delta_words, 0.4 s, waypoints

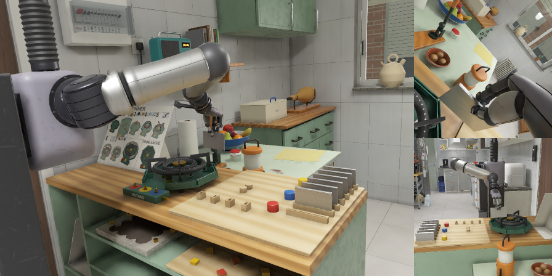R 7 218 1147, 1 99 10, 66 -8 75, 0, tips 12 33 104, 20 44 105, 6 44 105, -8 36 47. Base. Camera 390, -2 20 98, 100 8 0

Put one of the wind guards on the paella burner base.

R left 47 down 46 away 86 tipaway 1 tipleft 1t502517493i498491496m498492496r500500500 B500500500
